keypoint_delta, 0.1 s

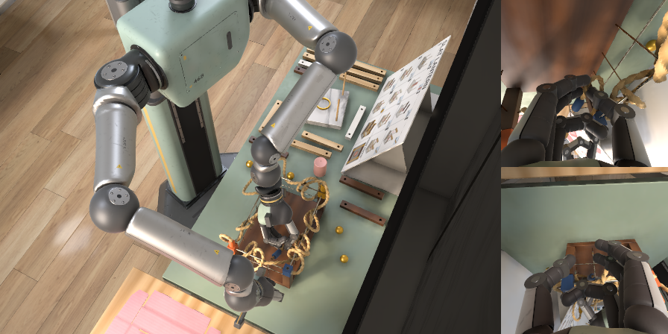R -45 1347 462, 18 91 37, -91 1 42, 26, tips 0 -23 145, 23 24 147, 0 21 147, -23 -21 97. L 6 1362 587, 16 86 -48, 93 -30 -23, 4, tips 0 12 146, 23 -1 142, 0 -9 146, -23 22 97. Base. Camera 1442, -5 85 52, 100 6 0

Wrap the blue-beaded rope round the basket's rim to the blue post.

R500500500505500498497500502t500500500i500500499m500500500r500500501 L501500499496501503505498501t500498499i500500500m500505498r500500501 B500500500
